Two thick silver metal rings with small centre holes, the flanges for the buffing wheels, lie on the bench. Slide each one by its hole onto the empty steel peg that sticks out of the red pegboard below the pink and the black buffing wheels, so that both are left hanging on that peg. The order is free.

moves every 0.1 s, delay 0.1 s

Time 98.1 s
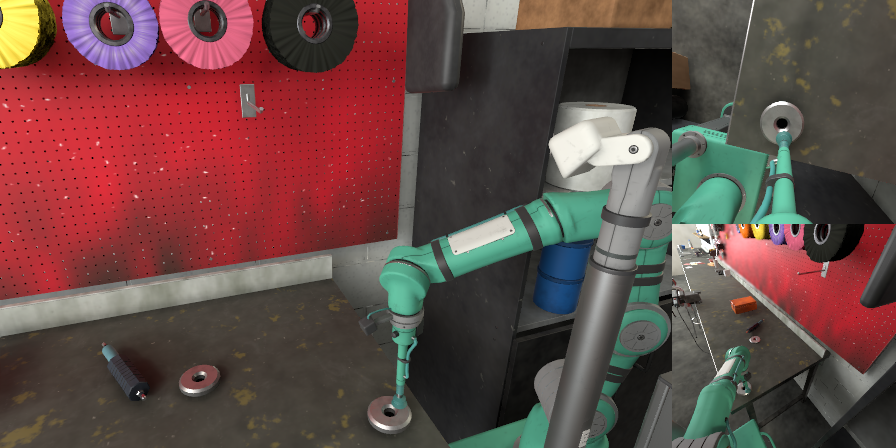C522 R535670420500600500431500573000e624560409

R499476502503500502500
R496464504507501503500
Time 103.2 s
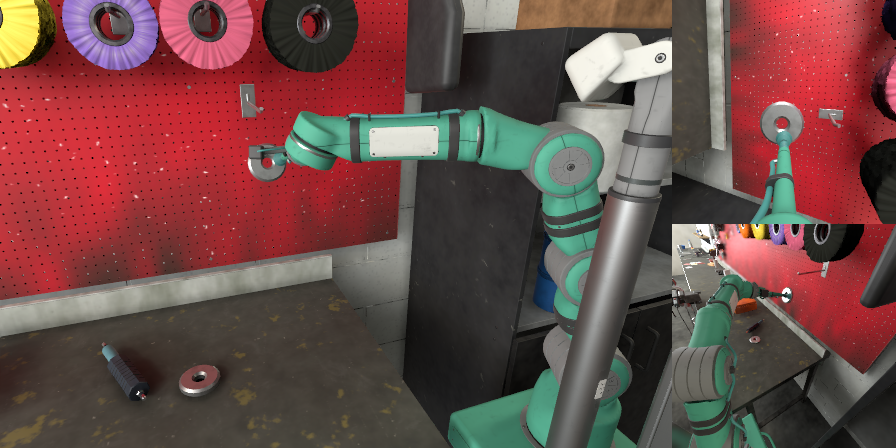C522 R470555493468531589470407522000e590536413

R500479501e501479499
R500480501e501479499
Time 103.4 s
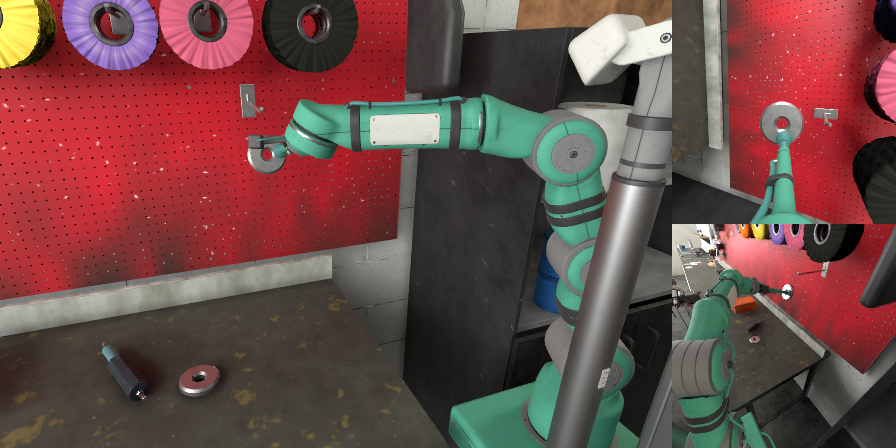C522 R470550493468531589470407522000e590531413

R500480502e501479499
R501482502e501479499
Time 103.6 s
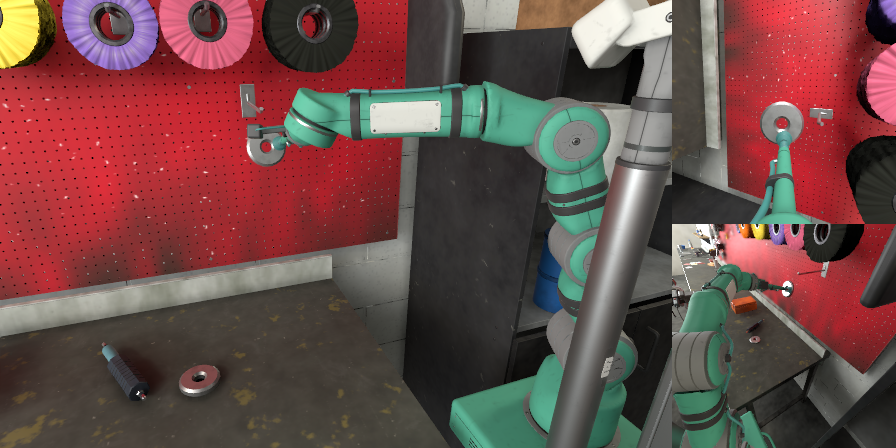C522 R470546493468531589470407522000e589526413

R501487502e501481499
R500493501e501490499
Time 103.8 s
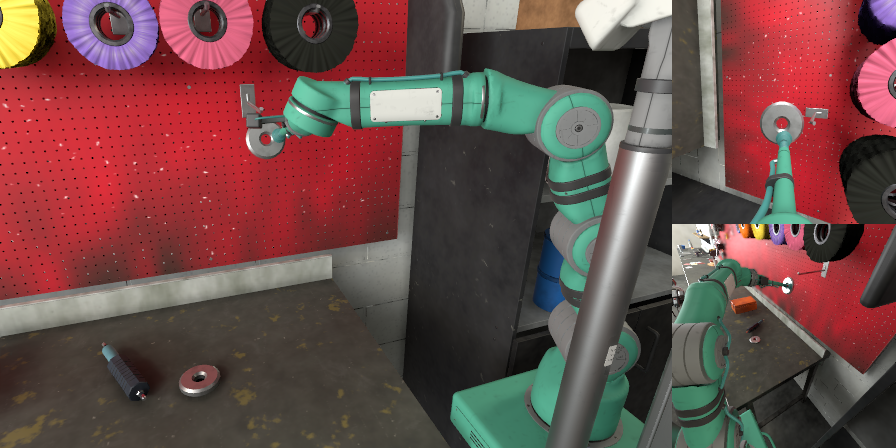C522 R470543493468531589470407522000e590522413

hold
hold
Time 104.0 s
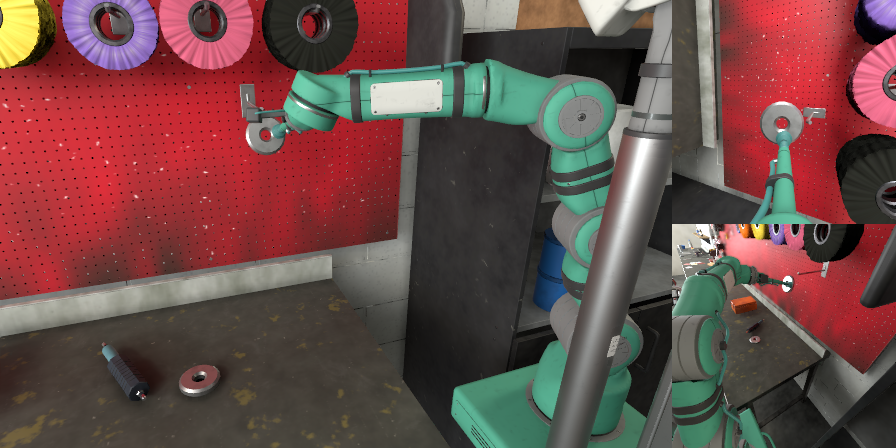C522 R470543493468531589470407522000e590522413

hold
R501499502
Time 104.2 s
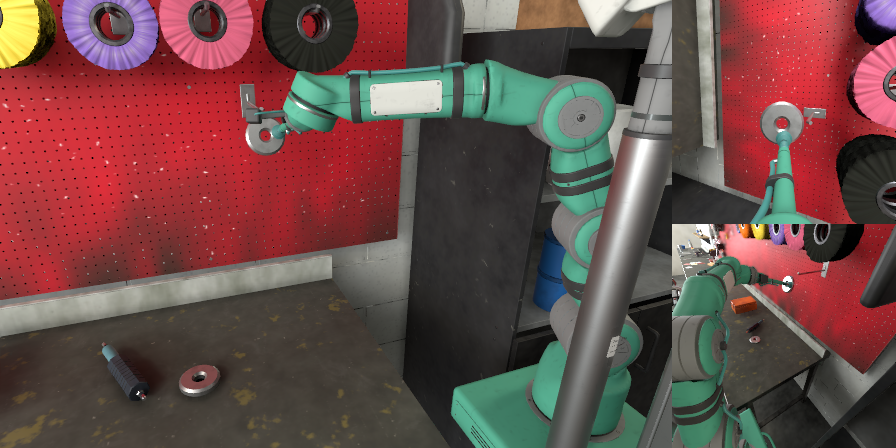C522 R470543493468531589470407522000e590522413

hold
R500494504
R500486506501500501500
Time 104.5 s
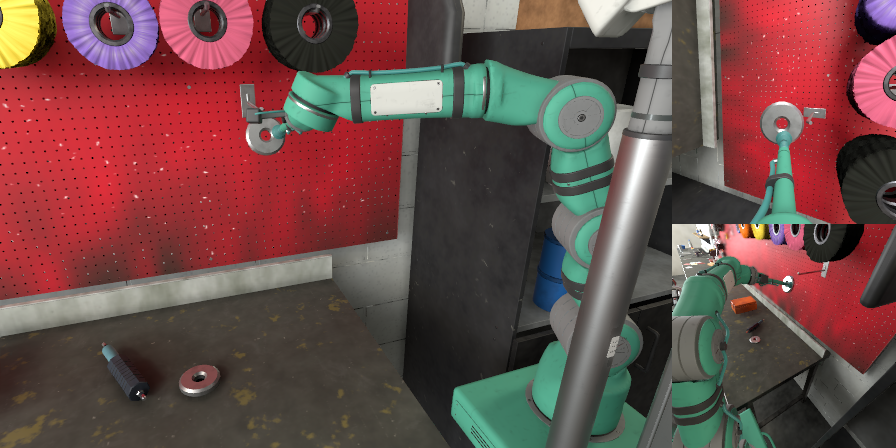C522 R470542493468531589470407522000e589522414

R500479509
R499473511501500501500
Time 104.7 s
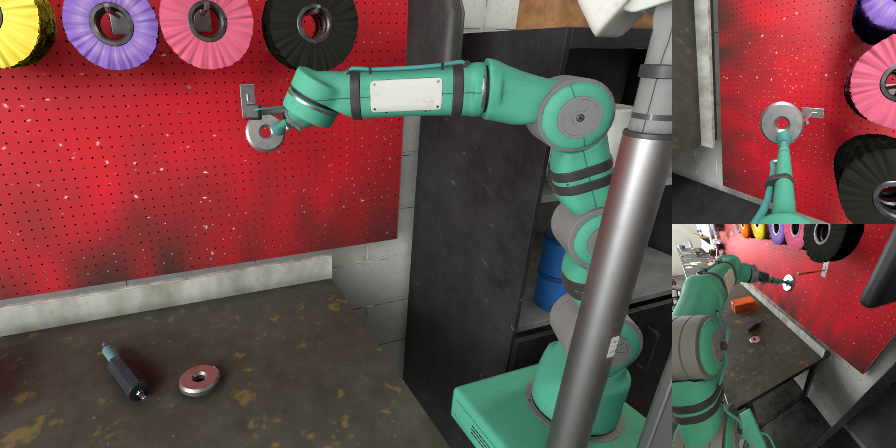C522 R470537495468530590470407521000e589522414

R498474514502500501500
R497480517
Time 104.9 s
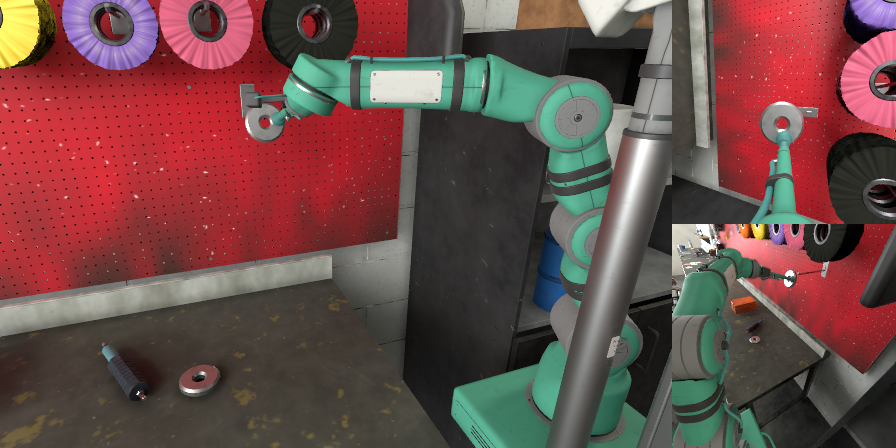C522 R469533497468530590471407520000e588522415

R496488517502500501500
R496496515503500502500
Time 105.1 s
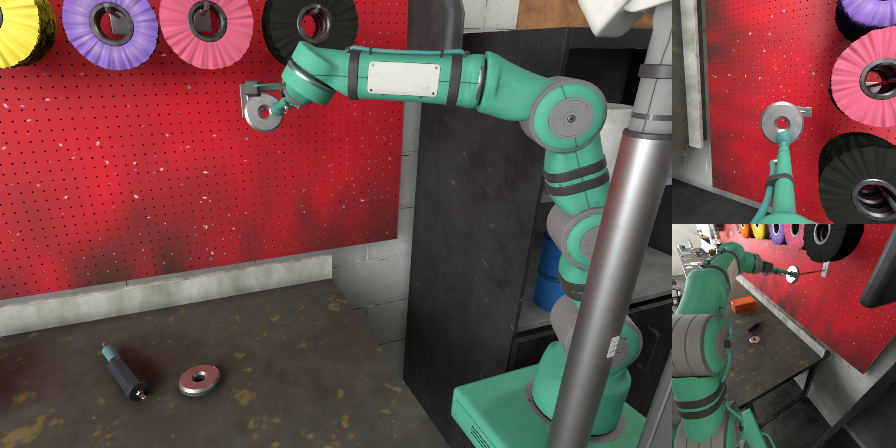C522 R468529501467529590471406519000e586523416

R497500514504500502500
R497502513504500501500
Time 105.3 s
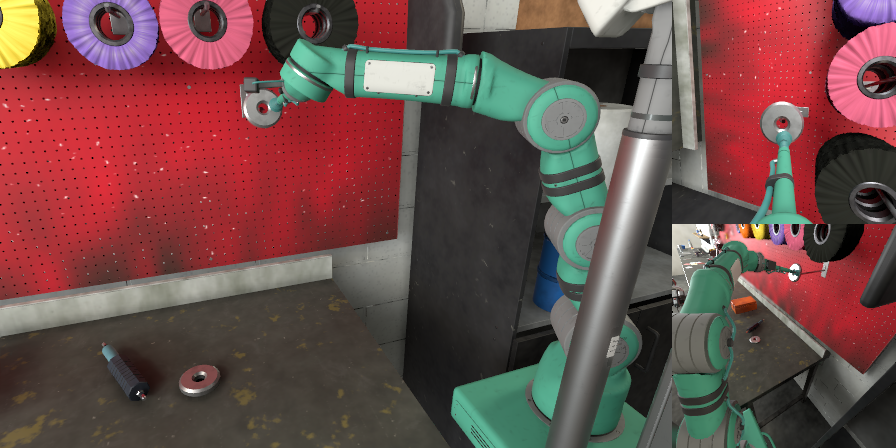C522 R467529504467526591472406517000e586523416

R496502513503500501500
R496503513503501502500
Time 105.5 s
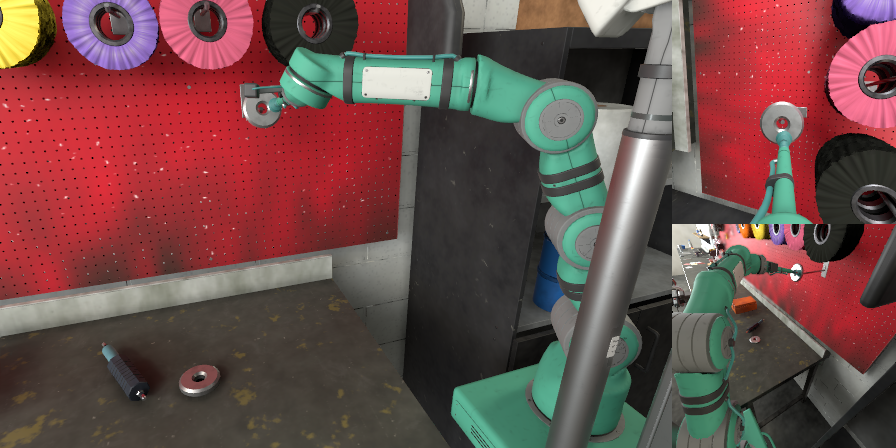C522 R467530506467523591472405514000e585523417

R496502513503501502500
R496503513503500501500
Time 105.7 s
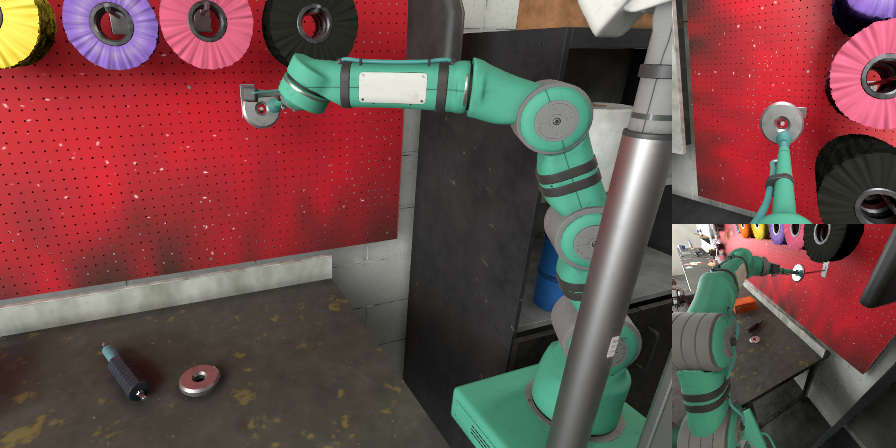C522 R465531509467520592474404512000e583524418

R496501516504500501500
R495500519504500502500
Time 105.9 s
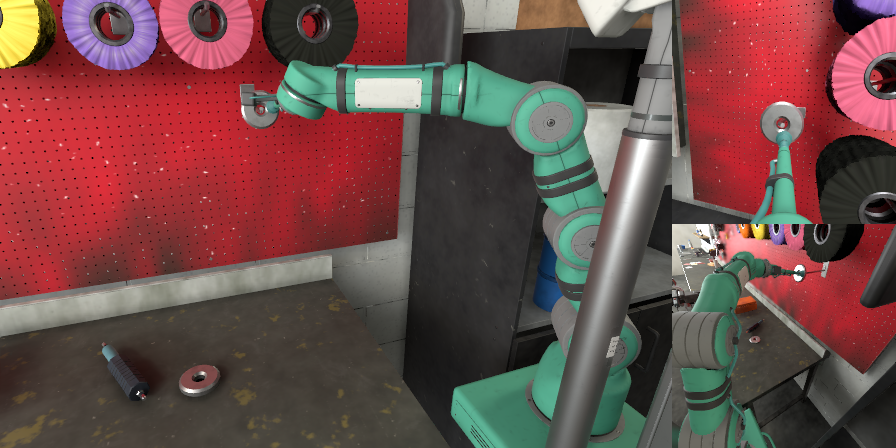C522 R464531511467518593474404510000e582525419

R494500522504500502500
R493500523504500502500
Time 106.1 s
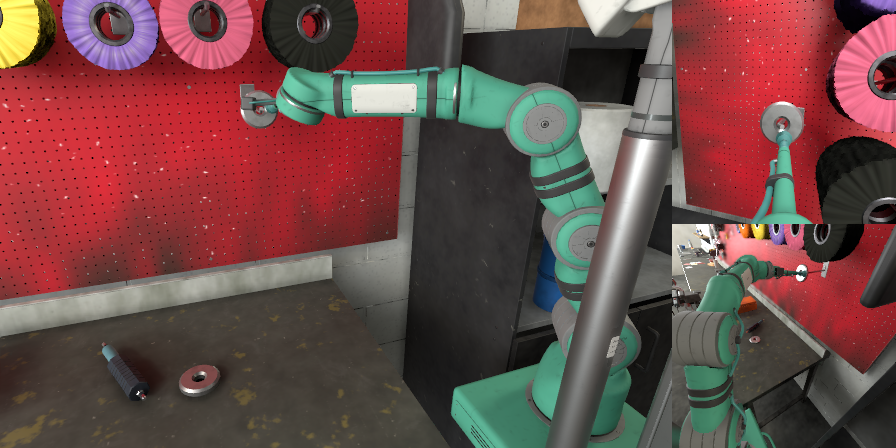C522 R463531516467515593475403507000e580525420

R493500525504500502500
R493499525504500502500
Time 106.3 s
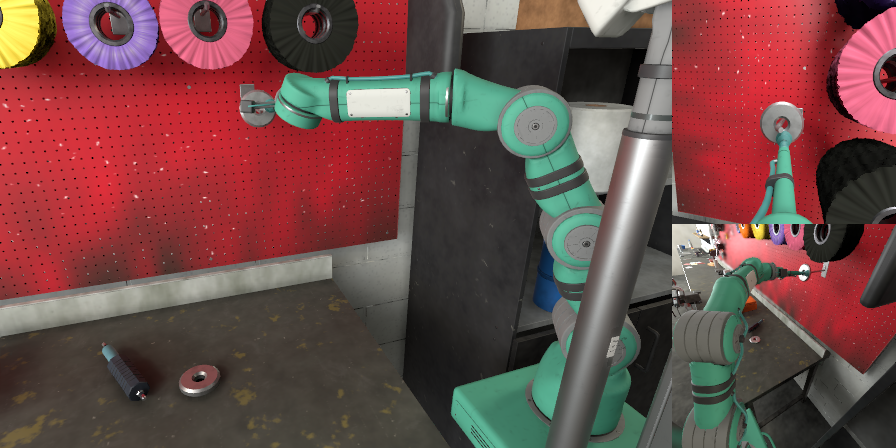C522 R461531521467512594476403504000e578527422

R493500522503500502500
R494502519502500501500
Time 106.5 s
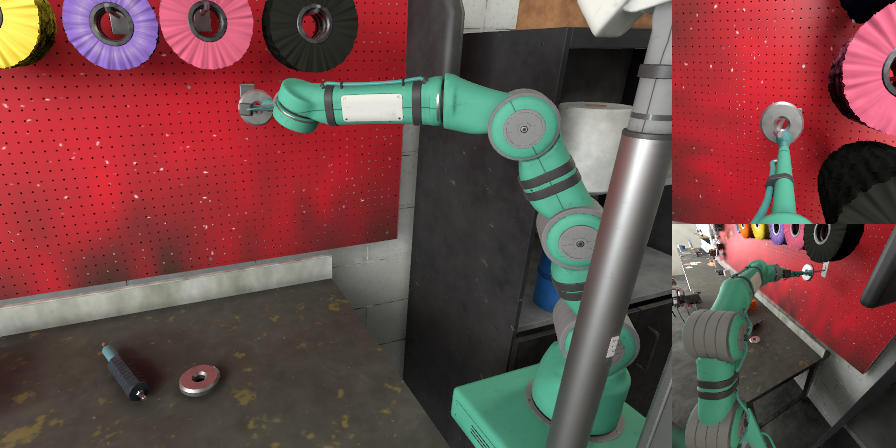C522 R459531526467509594477403501000e575528424

R496503515502500501500
R498503511501500500530
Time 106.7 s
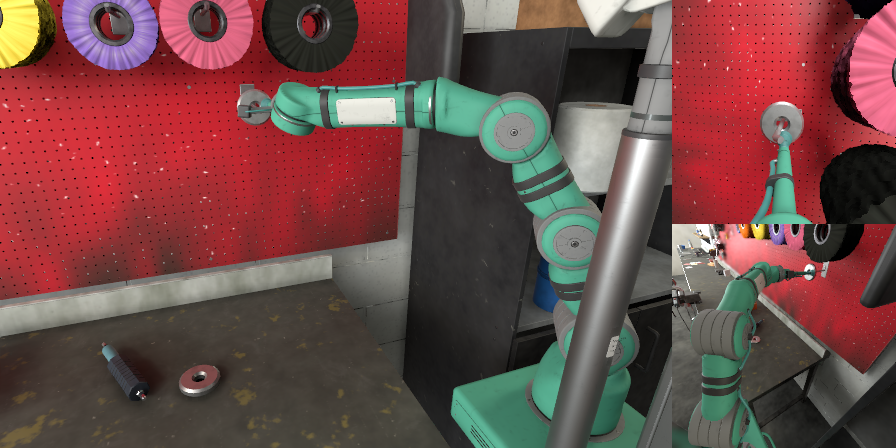C522 R458532530467507594478402500000e574530426

R499501506
R500500503
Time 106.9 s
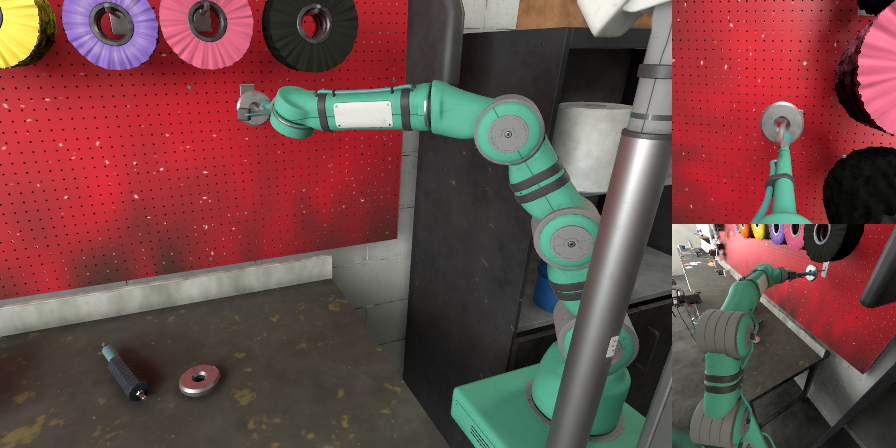C522 R457533531467507594477403500000e573530427

R501500502500500501500
hold
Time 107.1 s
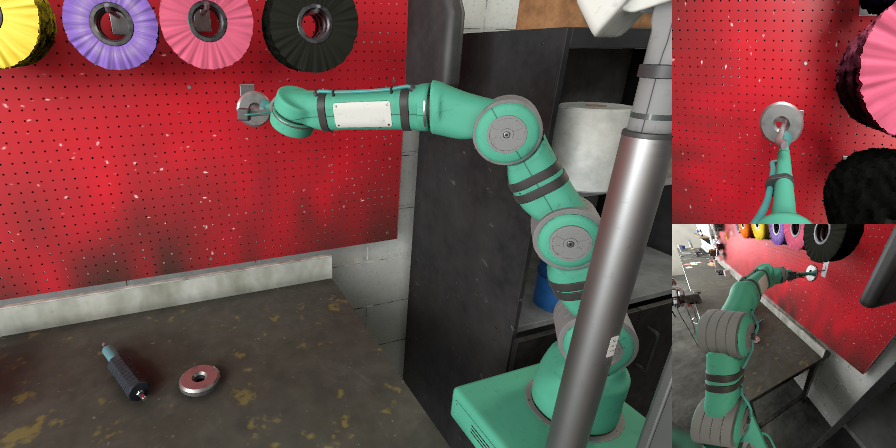C522 R457533532467507594478403500040e573530426

hold
hold
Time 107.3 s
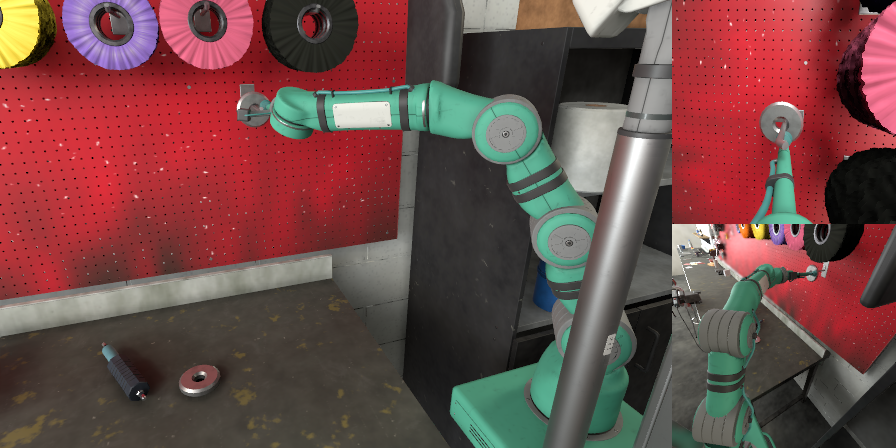C522 R457533532467507594478402499040e574530426

hold
hold
hold
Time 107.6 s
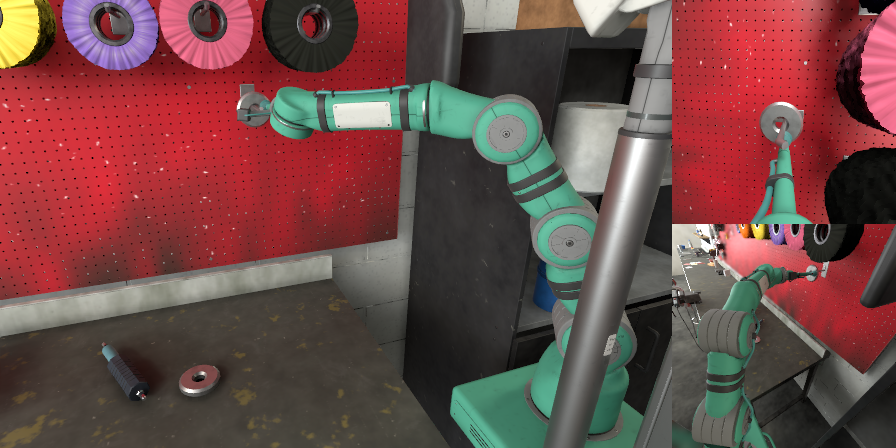C522 R457533532467507594478402500040e574530426

R502498500
R503497499
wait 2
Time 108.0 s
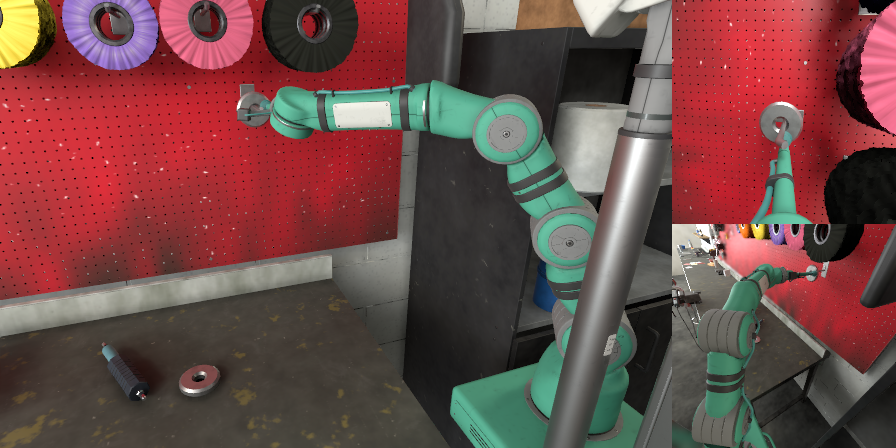C522 R458533531467507594478402499040e574530426

hold
R505499493499500500500
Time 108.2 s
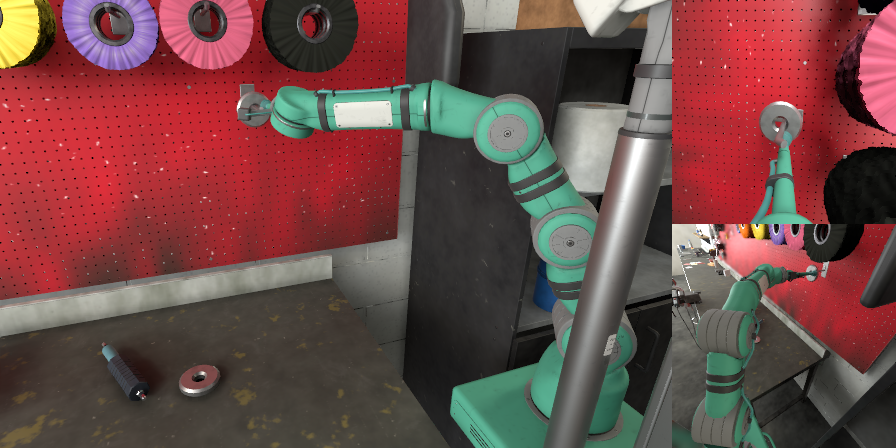C522 R458533531467507594478402500040e574530426

R509499483498500499500
R514497472494500498500
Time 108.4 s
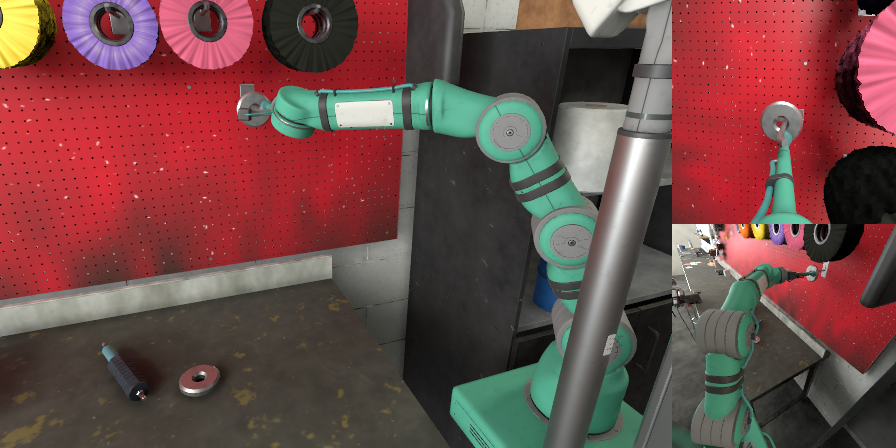C522 R459533528466508594477403501040e576528424

R517498464490500497500
R519500457489500496500
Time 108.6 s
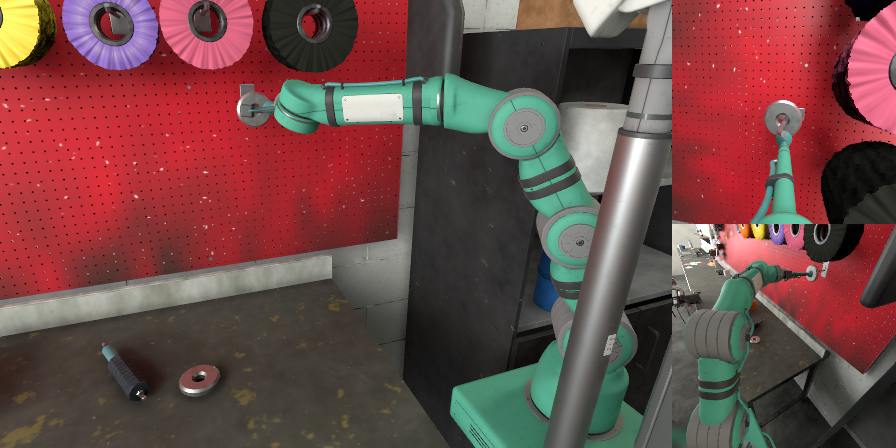C522 R463533520466516593475403507040e581526421

R518505454488500496500
R512516456487500497500
